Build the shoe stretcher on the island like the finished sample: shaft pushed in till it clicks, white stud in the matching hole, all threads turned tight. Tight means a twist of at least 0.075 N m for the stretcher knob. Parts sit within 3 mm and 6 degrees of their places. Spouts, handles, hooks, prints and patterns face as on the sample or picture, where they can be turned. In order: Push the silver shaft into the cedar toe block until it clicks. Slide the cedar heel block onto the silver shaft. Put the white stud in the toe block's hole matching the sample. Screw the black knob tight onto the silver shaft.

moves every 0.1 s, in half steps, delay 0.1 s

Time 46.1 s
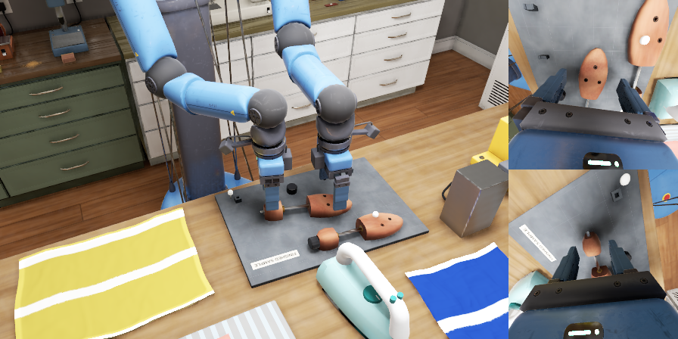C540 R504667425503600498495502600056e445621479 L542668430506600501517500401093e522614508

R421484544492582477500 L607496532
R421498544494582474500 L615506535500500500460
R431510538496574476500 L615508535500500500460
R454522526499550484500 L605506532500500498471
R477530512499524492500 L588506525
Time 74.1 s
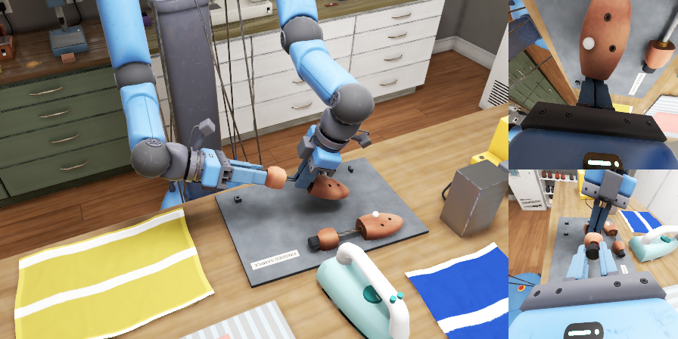C540 R501649423593534515522481404024e423627490 L521659427464593511510516402007e525606498

R498500500600536518500
R498500500602536516500
R498500500602536516500
R498500500602536516500
R498498500593534515511
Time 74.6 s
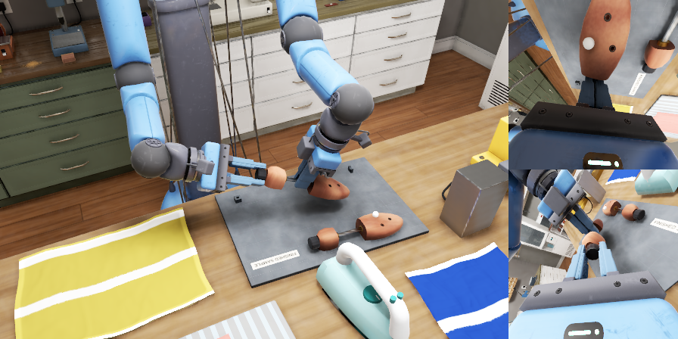C540 R501649423593533515489563423024e423627490 L521659426464593512510516402007e525606498

R498498502557520509500
R498498502518506505500
hold
hold
R500500500
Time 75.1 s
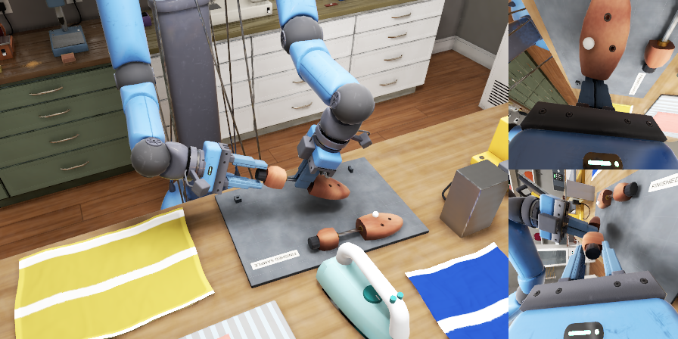C540 R501649423593534514474588461034e422627491 L521659426464593512509516402007e525606498

R500500500492498499500
R500498500457484493500
R500498502419470486500
R500500502402464484500
R500500500400464484500
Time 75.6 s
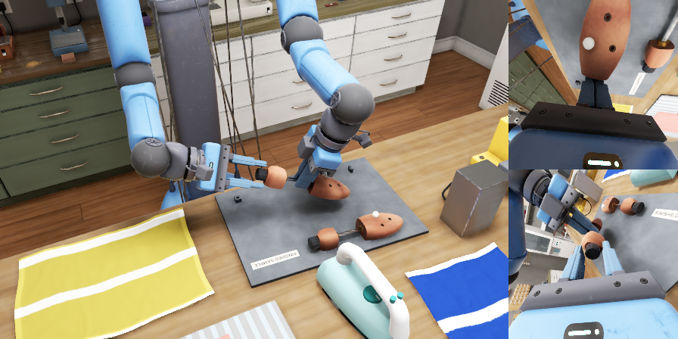C540 R501649423593534515485572432035e423627491 L521659426464593512509516402007e525606498

R500498500401464486500
R500498500401462486500
R500500502400462484500
R498500500400464484500
R498498500398464484500
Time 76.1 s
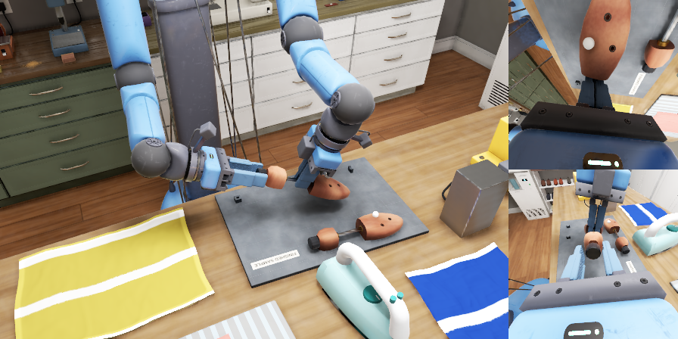C540 R501649423593534515521485404035e423627490 L521659426464593512509516402007e525606498

R500498502398462484500
R500500502400462484500
R500500500400464484500
R500500500398464484500
R500500500399464486500
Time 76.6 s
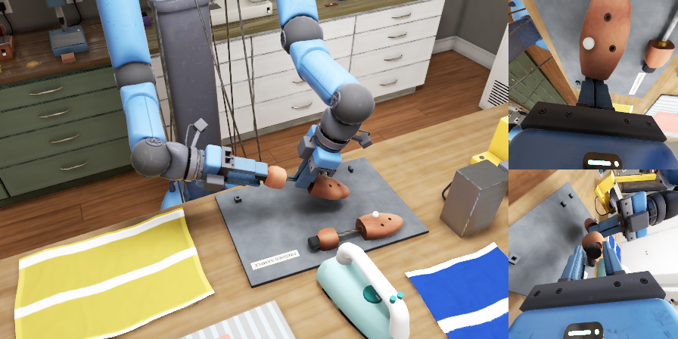C540 R501649423593534514537409480035e423627490 L521659426464593512509516402007e525606498

R500498500401464486500
R500498502400462484500
R498498502400462484500
R498500500398464484500
R500500500398464484500
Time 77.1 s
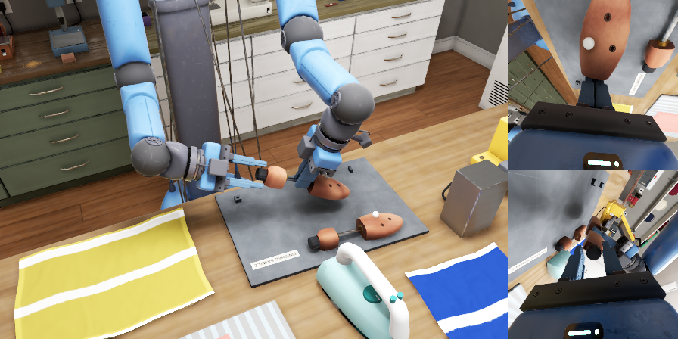C540 R501649423593534514513434574035e423627491 L521659426464593512509516402007e525606498

R500498500401464486500
R500498500401464486500
R500500502398462484500
R500500502400462484500
R500498500400464484500
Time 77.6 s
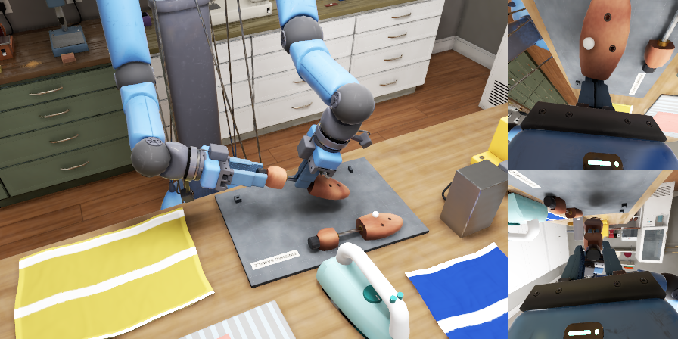C540 R501649423593534514477524594035e422627491 L521659426464593512509516402007e525606498

R500498500400464484500
R498500502398464484500
R498500500398464484500
R500498500407466485500
R500498502443480492500
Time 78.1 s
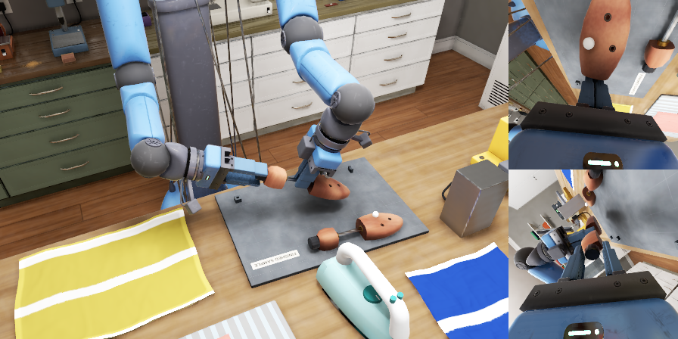C540 R501649422593533514464591522035e422627491 L521659426464593512509516402007e525606498

R500500502482494497500
hold
R500498500500500500465
hold
hold
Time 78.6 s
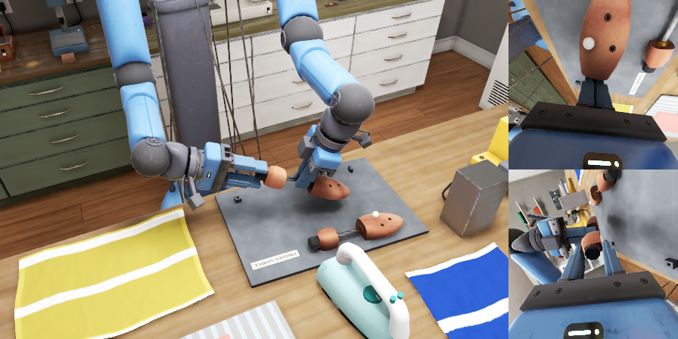C540 R501649423593534514465594505035e422627491 L521659426464593512509516402007e525606498

hold
hold
hold
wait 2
R500500500543516507500
R500500500585530513500
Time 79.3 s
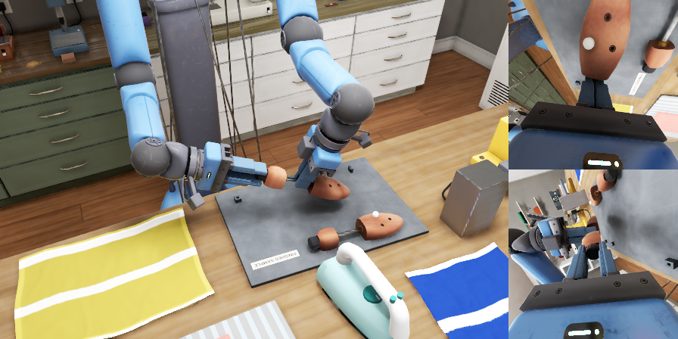C540 R501649423593534514465593510024e422627491 L521659426464593512509516402007e525606498

R498500500597536514500
R498500500598536516500
R500500500600536516500
R500500500600536516500
R500500500598536516500
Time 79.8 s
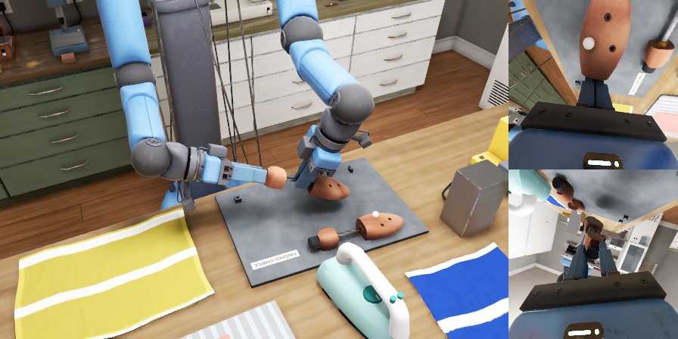C540 R501649423593534514471546584024e423627491 L521659426464593512510516402007e525606498

R498500500598538516500
R498500500600538516500
R500500500600536516500
R500500500600536518500
R498500500592534517500
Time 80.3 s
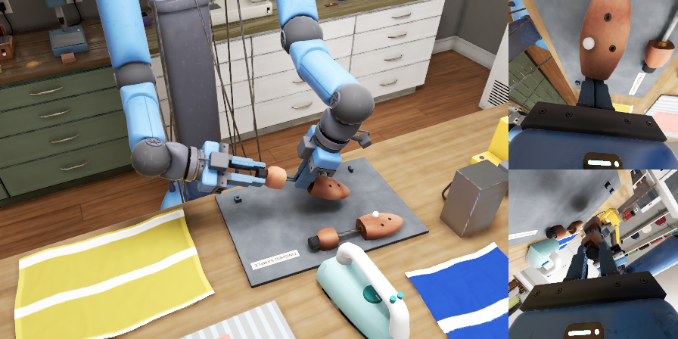C540 R501649423593534515507445583024e423627491 L521659426464593512510516402007e525606498

R498500500555522510500
R498500500518508505500
L500496502
hold
R500500500506504504500
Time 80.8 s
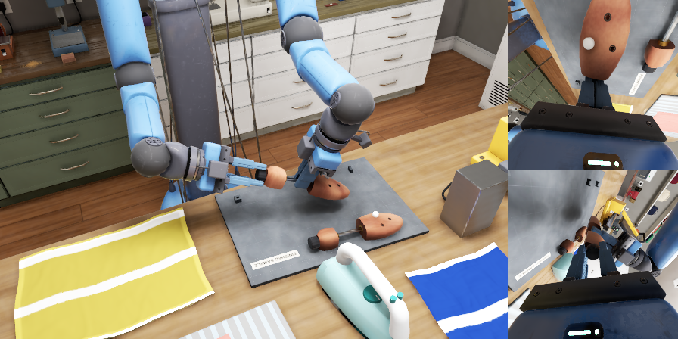C540 R501649423593534515520420557024e423627491 L521659426464593512510516402007e525606498

R500500500543516509500
R500500500579530514500
R498500500596536516500
R498500500592534517500
R498500500557522511500
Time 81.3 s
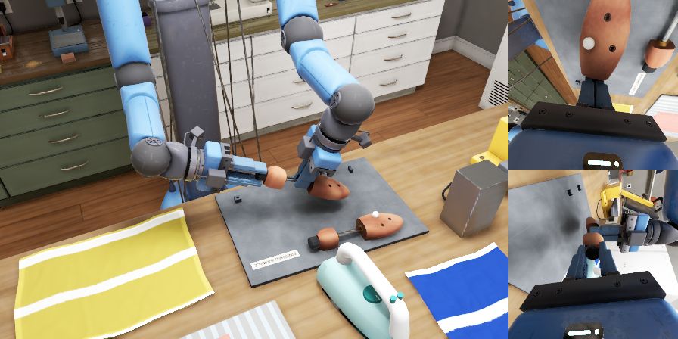C540 R501649423593534515535406497024e423627491 L521659426464592512510516402007e525606498

hold
hold
hold
R500502500543516509500
R500502500585532515500
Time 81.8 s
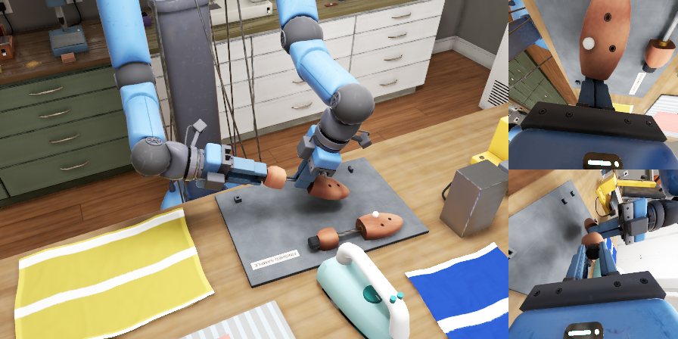C540 R501649423593534515537409479024e423627491 L521659426464592512510516402007e525606498

R498500500598536516500
R498500500594534517500
R498500500557520511500
R498500500518506505500
hold
